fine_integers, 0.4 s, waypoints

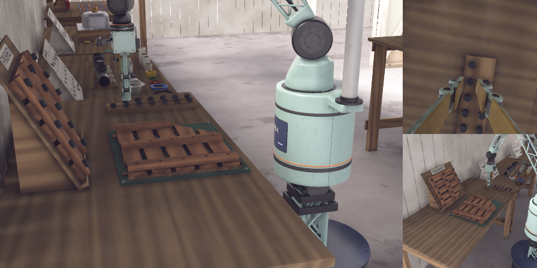R 670 -245 75, 0 0 -100, -1 -100 0, 35. Base. Camera 857 1799 613, -22 -92 -33, -97 23 -1
67010,-24533,7489,-31378,103,-67,3484,0,0,0

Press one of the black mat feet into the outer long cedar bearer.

66998,-24520,6008,-31408,96,-69,3486,-5,-9,-1
